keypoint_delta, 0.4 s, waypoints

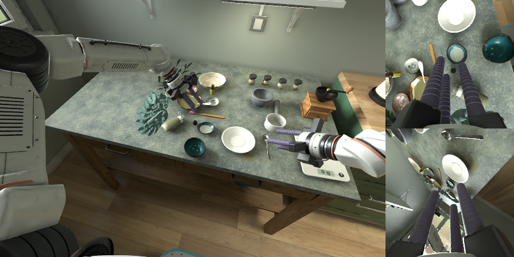R 286 480 365, -41 65 64, 50 75 -43, 45. L 14 519 583, 58 81 -13, -28 5 -96, 34. Camera 650, 0 76 65, 100 0 0

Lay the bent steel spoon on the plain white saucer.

R500500500500500500500500500 L539491567459526513498503500
